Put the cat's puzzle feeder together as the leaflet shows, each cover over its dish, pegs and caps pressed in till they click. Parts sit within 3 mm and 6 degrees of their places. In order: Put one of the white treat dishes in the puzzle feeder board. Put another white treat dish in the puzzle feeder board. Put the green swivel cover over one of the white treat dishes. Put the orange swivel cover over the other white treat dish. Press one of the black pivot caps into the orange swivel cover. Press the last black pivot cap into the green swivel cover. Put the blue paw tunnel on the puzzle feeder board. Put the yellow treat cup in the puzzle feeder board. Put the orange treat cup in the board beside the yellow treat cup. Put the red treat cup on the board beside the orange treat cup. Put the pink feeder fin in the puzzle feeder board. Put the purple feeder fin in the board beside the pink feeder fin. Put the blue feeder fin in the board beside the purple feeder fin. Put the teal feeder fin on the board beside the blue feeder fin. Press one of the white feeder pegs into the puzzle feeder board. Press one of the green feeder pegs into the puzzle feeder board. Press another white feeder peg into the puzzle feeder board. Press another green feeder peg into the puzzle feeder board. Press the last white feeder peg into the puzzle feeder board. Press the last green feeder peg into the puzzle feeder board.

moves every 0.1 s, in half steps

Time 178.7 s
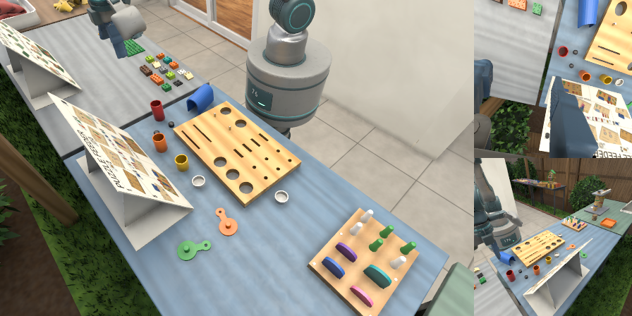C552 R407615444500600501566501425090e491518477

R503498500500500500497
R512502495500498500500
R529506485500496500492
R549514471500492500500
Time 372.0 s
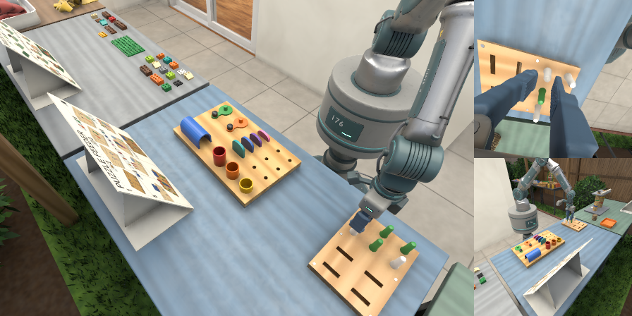C552 R580662331504600503574495567028e599527391

hold
R501506501
R504518501497502500500
R504530501
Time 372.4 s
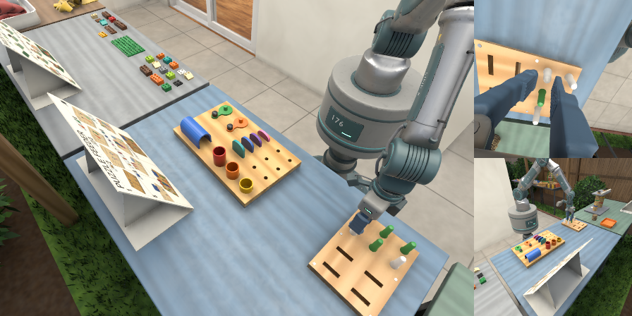C552 R581664331504600502575496566028e599528390

R501534501
R499532501
R499526501
R499518501
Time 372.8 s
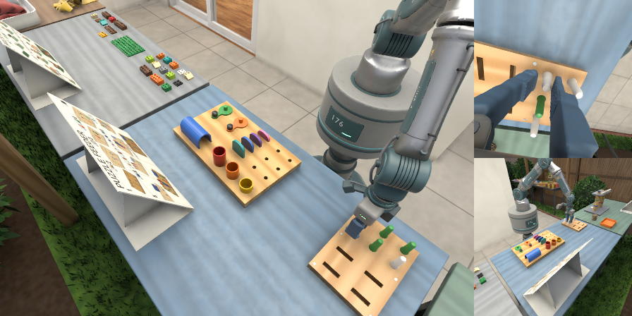C552 R580671330504600502575496566028e598532386

R497508500
hold
hold
R500498503500500500480
hold
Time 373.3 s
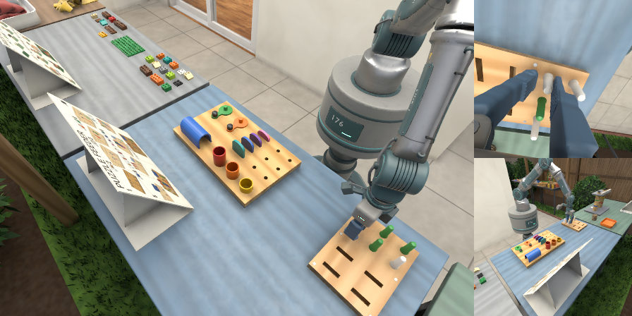C552 R580672330504600502575496566028e597533385

hold
hold
hold
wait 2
R501496501
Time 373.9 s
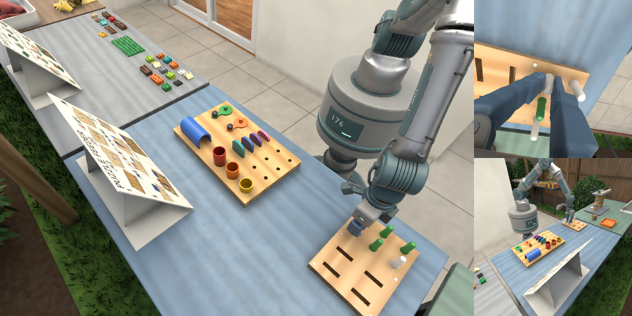C552 R580672330504600502575496566015e597533385

hold
hold
hold
R500476503
R499454504
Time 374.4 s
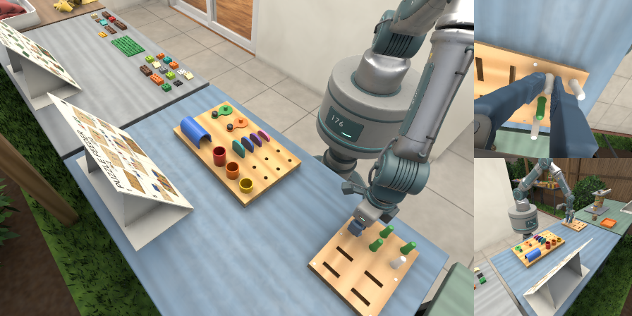C552 R580671330504600502575496566015e598532386

R488444513
R474450523
R451458540
R433466558
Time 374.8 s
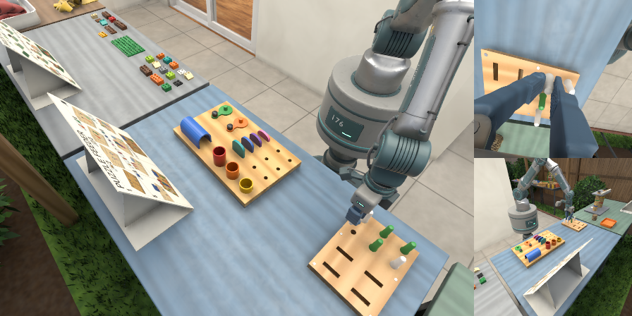C552 R575661335504600501575496566015e596526393

R416474570
R408482576
R405488579501498501500
R404492581
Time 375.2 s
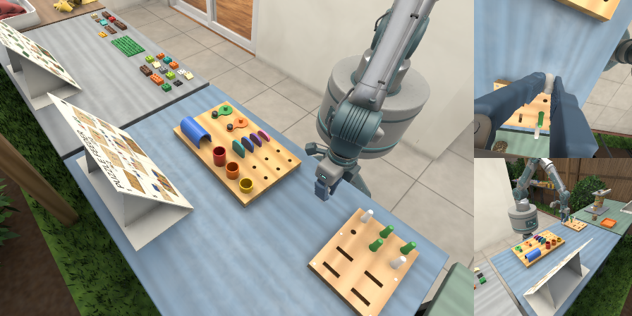C552 R558657348505600501575496566015e588522403

R404494580
R403494580
R406494577500500503500
R412496574
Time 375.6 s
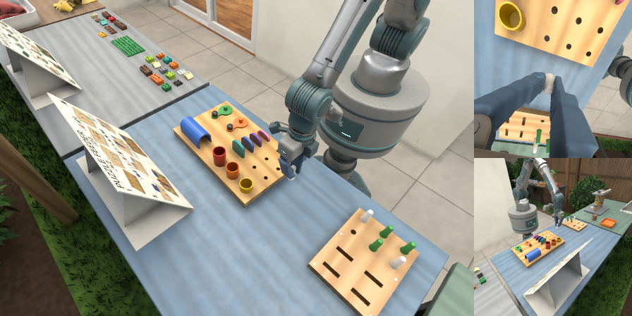C552 R536656367505600501574496567015e578521412

R420500568
R428504562
R439508553
R448512542
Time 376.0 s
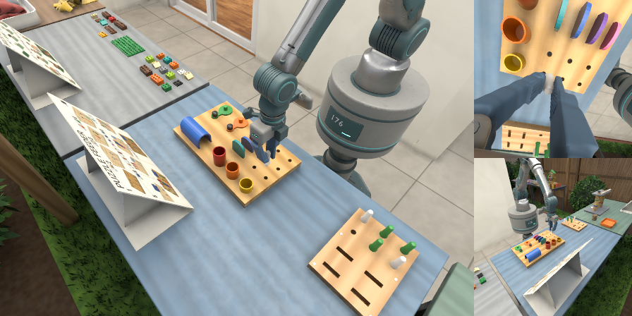C552 R520657380505600501574496567015e570523418

R462520530
R476526521
R489524512
R499518504
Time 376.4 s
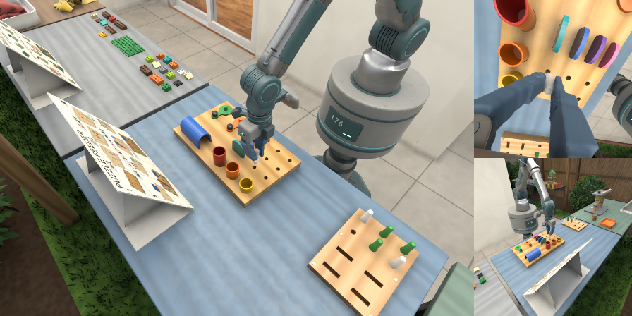C552 R514662385504600501574496567015e564527419

R501512501
hold
R503500500
hold
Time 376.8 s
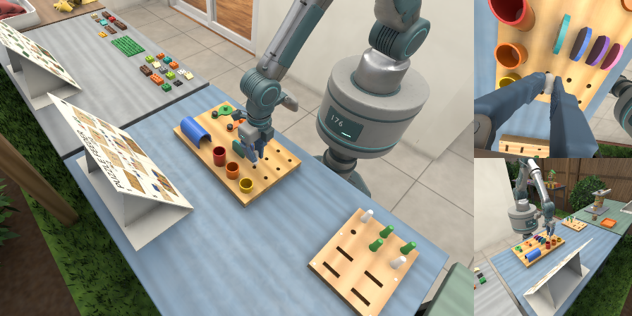C552 R514664385504600501574496567015e563528418

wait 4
R501498499
hold
R503498500
hold
hold
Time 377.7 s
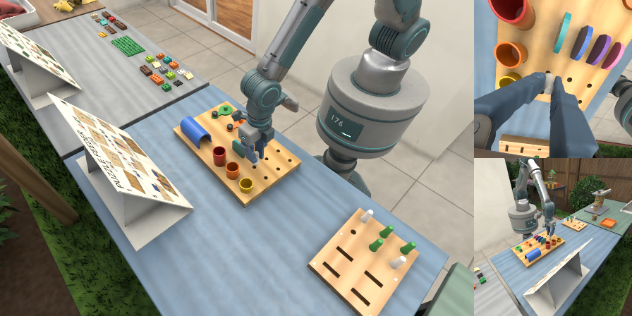C552 R514664384504600502574496567015e563528418

R500502500
R497508500
R499508501
R501506501499502501500
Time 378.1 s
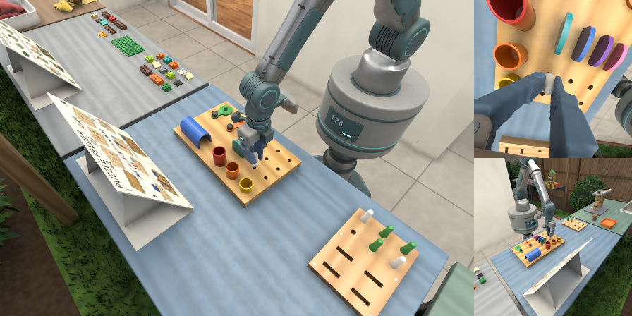C552 R513666384504600502574496567015e562529417

R501504501
R501506501
R501508501
R503512500
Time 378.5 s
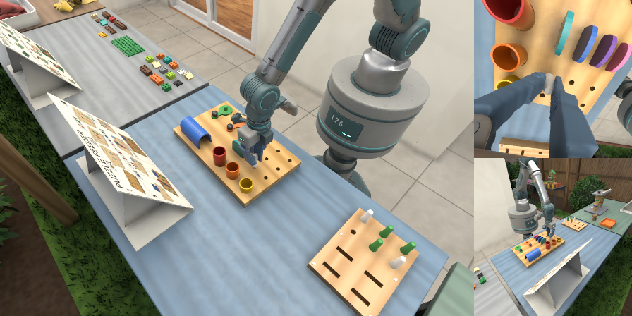C552 R513667384504600501575497567015e562529417

R503516503
R503518503
R503516503
R503518503
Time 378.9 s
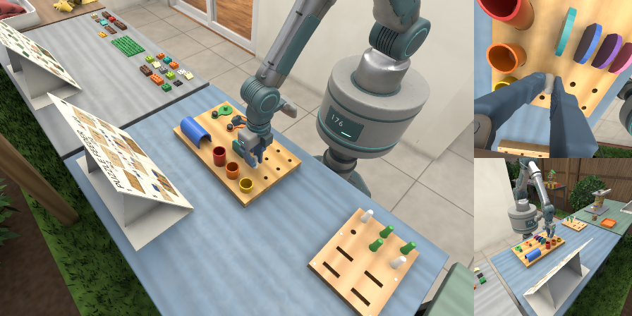C552 R513670384503600500575497567015e561531416

R501518501
R503510503
R503502503
R503496503
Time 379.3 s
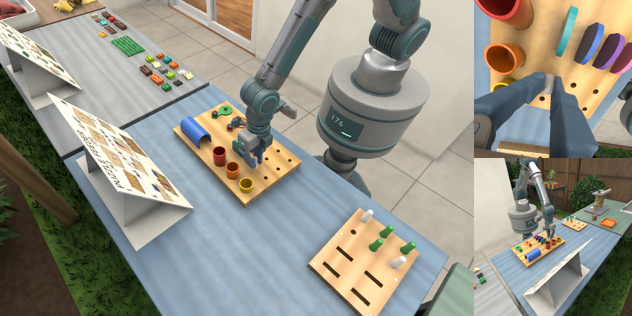C552 R513671384503600501575497566015e560531416

hold
R503494503
hold
hold
R503494503503500500510
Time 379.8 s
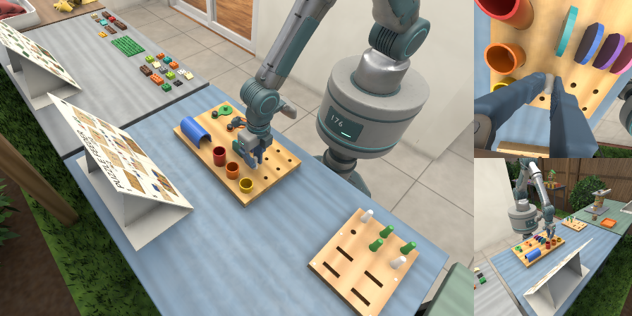C552 R513671384503600501575497566015e561531416

R503494503503500500509
R501496501500500500500
hold
R501498501
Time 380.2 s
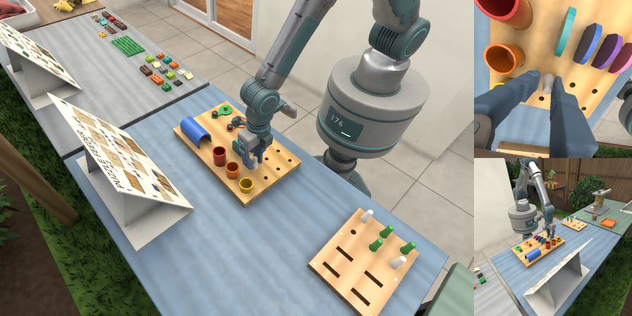C552 R513670384504600501575496566024e561531416

R504494501
R504486501
R501476501
R501466501
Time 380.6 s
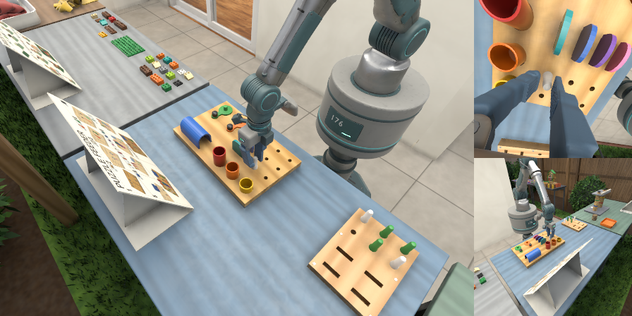C552 R514668385504600501575496566024e562530417

R501456501
R510450495
R522448487
R545454473
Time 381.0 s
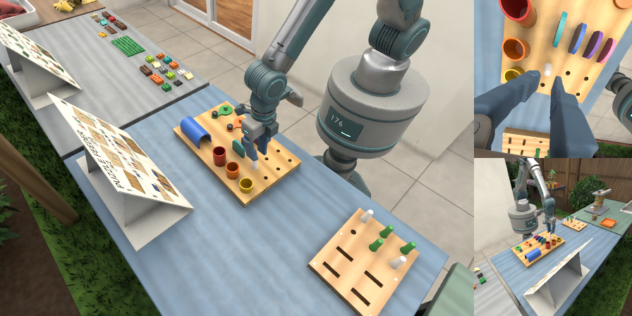C552 R516657383503600501575497566024e567524419

R570464458
R592476445501500499503
R602484436
R608490433
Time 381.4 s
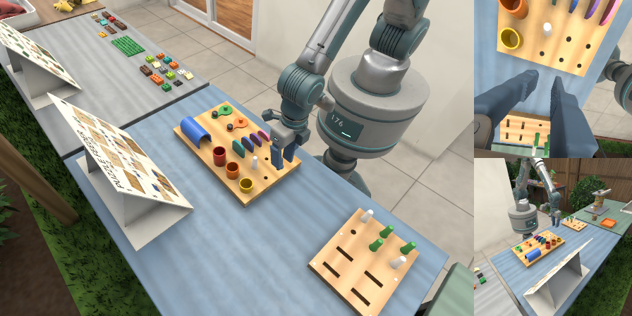C552 R536653370503600502575496566027e579519416

R609496434
R609498434
R609498434
R609498434
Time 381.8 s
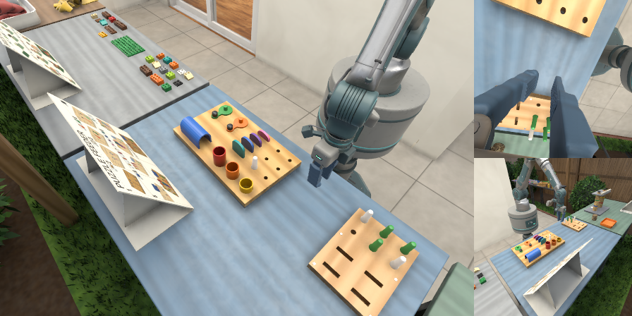C552 R559652356503600502575496566027e590517409

R609498434
R608498433
R605498436
R598502440
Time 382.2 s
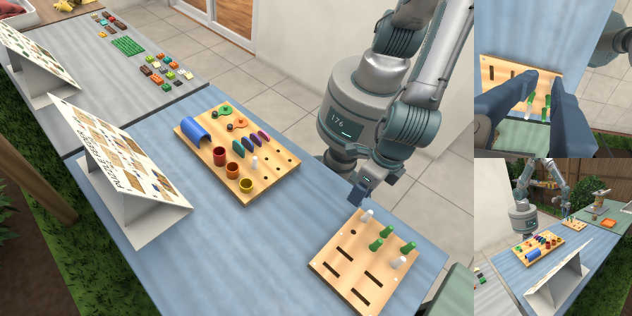C552 R581652342503600502575496566027e601518402

R587504447
R577508453
R566512459500498497500
R552518469
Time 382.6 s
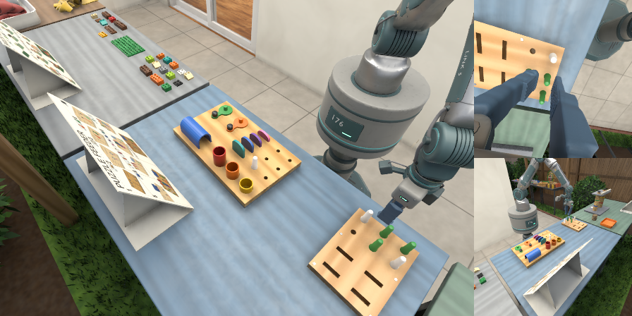C552 R595654333503600503574496567027e608521395

R537524480499500499500
R522526490
R508524497
R501516501
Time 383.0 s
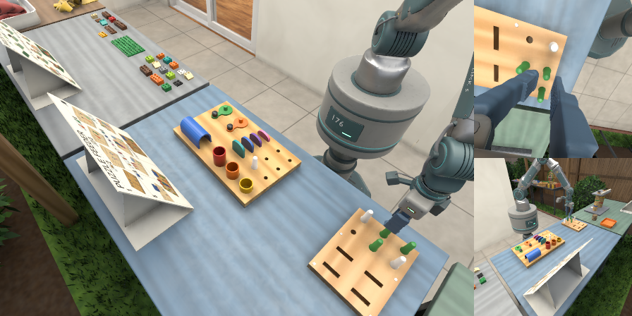C552 R601661329503600502574496567027e610525391

R500508503
R500502503
hold
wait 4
R499496504
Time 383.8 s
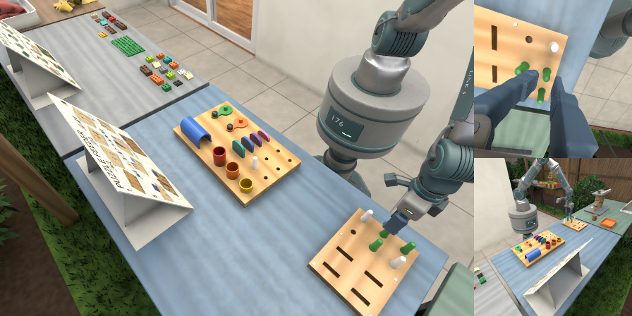C552 R601662329504600502574496567027e610526390

hold
hold
hold
R501508499
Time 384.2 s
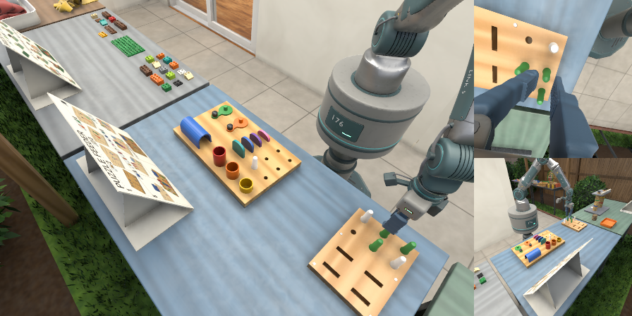C552 R601661329504600502574496567027e610525390

R504520496
R503532497
R501536501
R500532503
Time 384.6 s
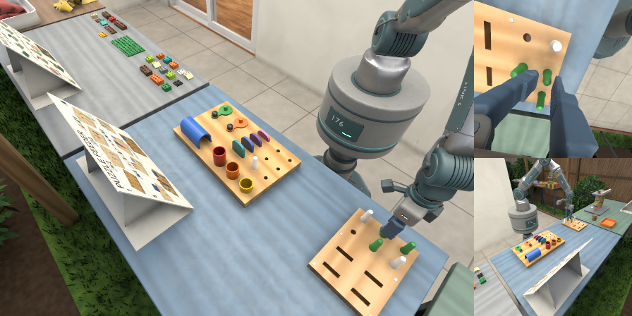C552 R601667328504600502574496567027e609529386

R499526501
R499516499
R499508499
R499500501
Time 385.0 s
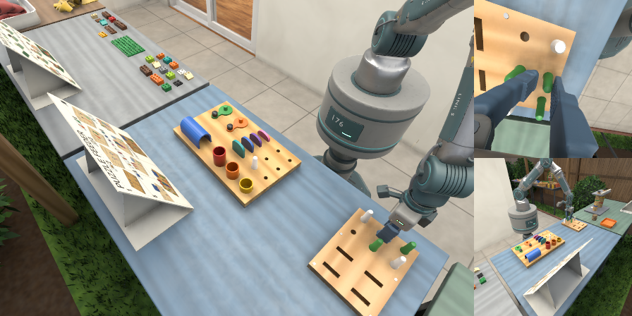C552 R601672328504600502574496567027e609532383

hold
hold
R501498501500500500482
hold
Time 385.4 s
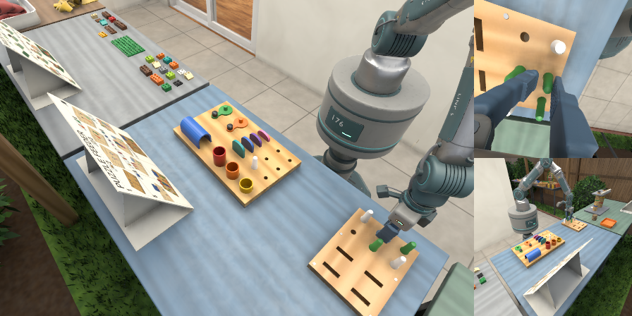C552 R601673328504600502574496567026e609532383

hold
hold
hold
hold
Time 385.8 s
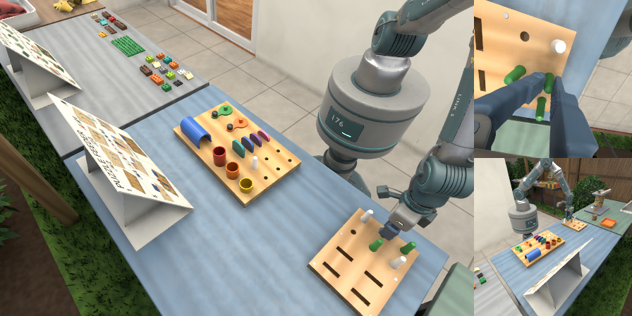C552 R601673328504600502574496567015e609532383

R500476503
R497454503
R483442507
R462444512
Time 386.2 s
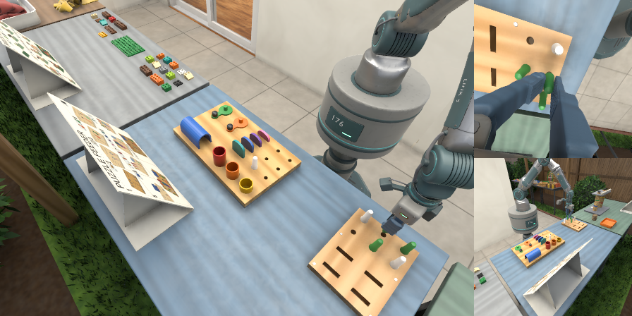C552 R599665328504600502574496567015e609528388

R430454518
R402466522
R383478529
R376486533
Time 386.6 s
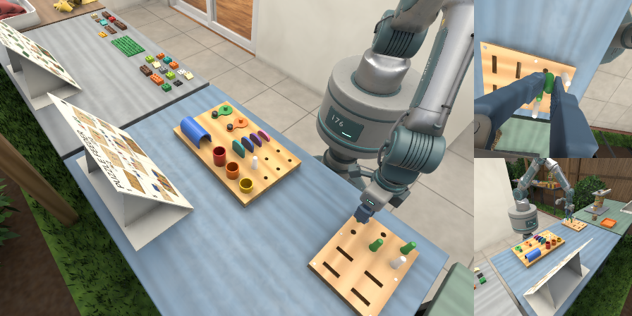C552 R577658334505600502574495567015e600525394

R379492542
R385494550
R394494563
R402492576
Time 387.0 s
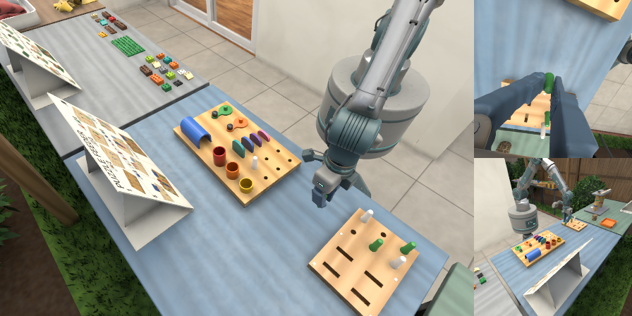C552 R553657345505600502574495567015e588525399

R410492591
R418494603
R431496613
R441496616
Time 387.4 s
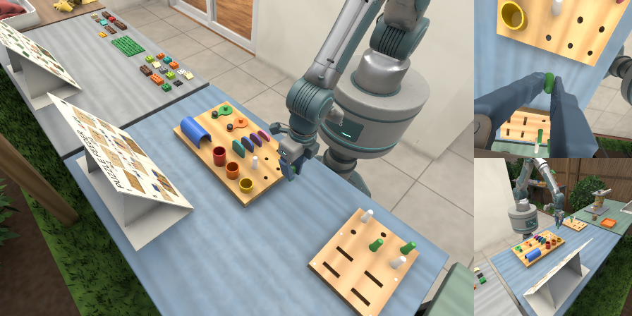C552 R536656367505600501574496567015e579521410

R449498610
R456502600
R464508586
R468512571
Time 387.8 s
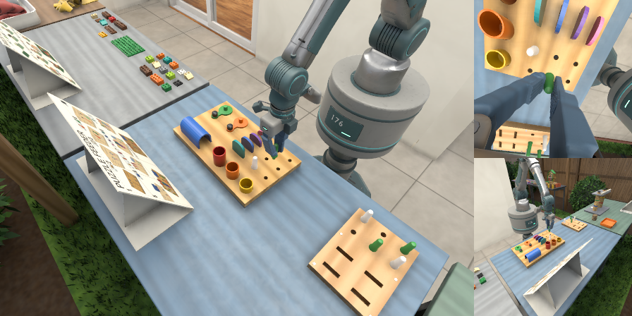C552 R527657387504600502574496567015e574519421

R477520555
R487526539
R493526520
R499522507
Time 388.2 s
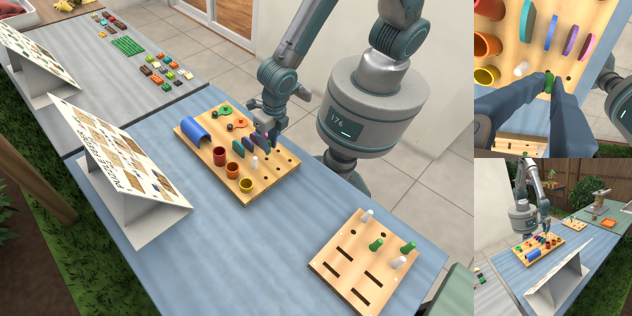C552 R524662393504600502574495567015e569521423

R501514501
R503506500
hold
hold
R501498501
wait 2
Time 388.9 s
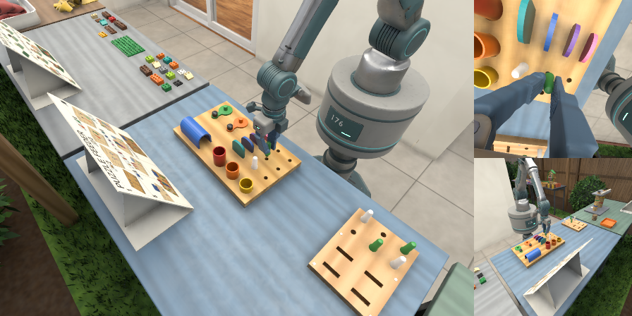C552 R524664394504600502574495567015e568522422

hold
R503498500
R504498498
hold
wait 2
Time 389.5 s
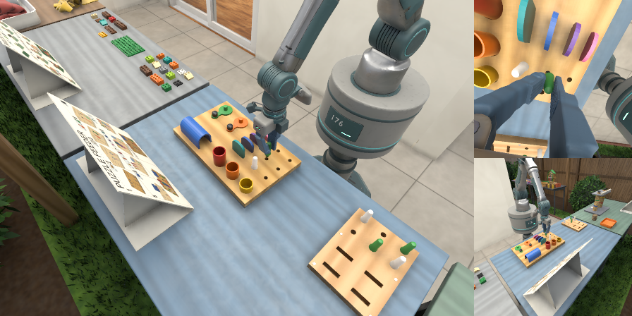C552 R524664393504600502574495567015e568522422

R501504499
R500508497
R501508499
R500506500
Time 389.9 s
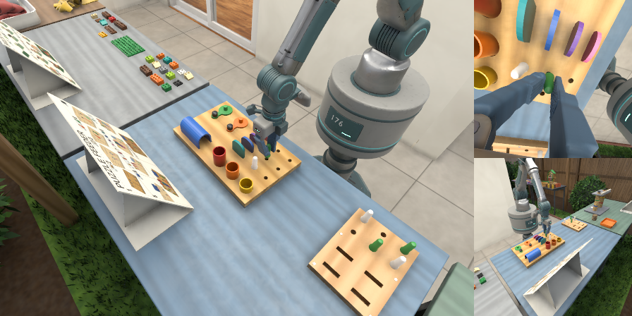C552 R524666393504600502574495567015e567523421

R501506501
R501506501
R503508500
R503512500
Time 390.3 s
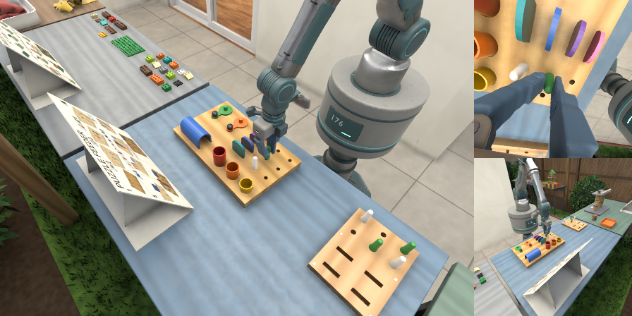C552 R524668393504600502574496567015e566524420

R503516503
R503518503
R503516503
R503518503
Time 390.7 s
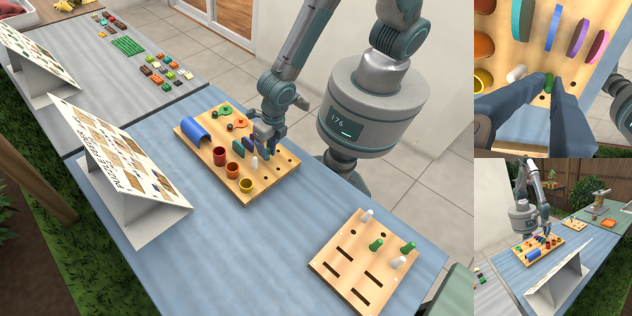C552 R524670393504600502574496567015e565526419

R503516503
hold
R503502503
R503496503
R503494503
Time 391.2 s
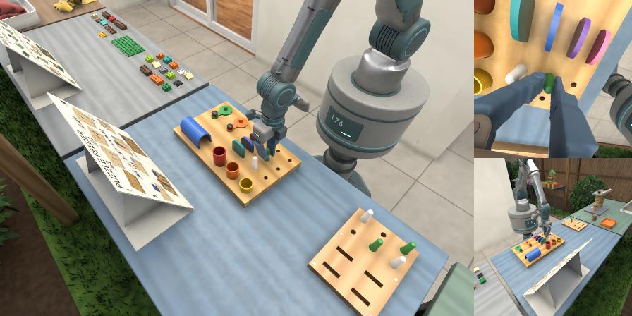C552 R524671393504600502574496567015e565526419

hold
hold
R503494503500500500510
R503494503500500500508
hold
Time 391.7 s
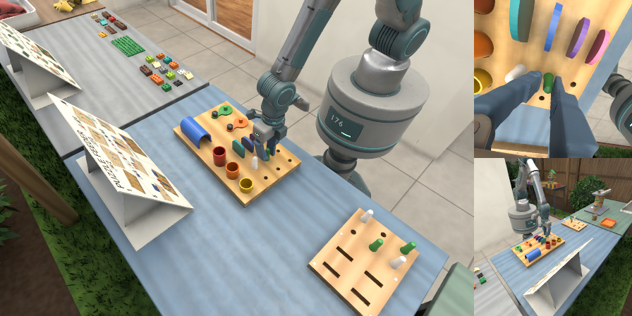C552 R524671393504600502574496567021e565526420

hold
hold
R501496501
R503488503
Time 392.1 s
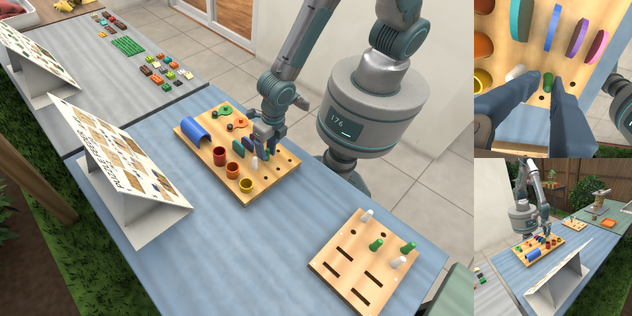C552 R524670393504600502574496567023e565526420

R504476501
R503464500
R503456500
R507450495
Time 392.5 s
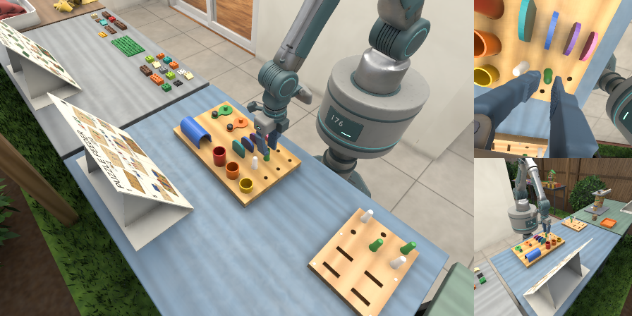C552 R525662393504600502574496567023e569522422

R520450486
R541456469500500500503
R563464451
R580474437499500499504
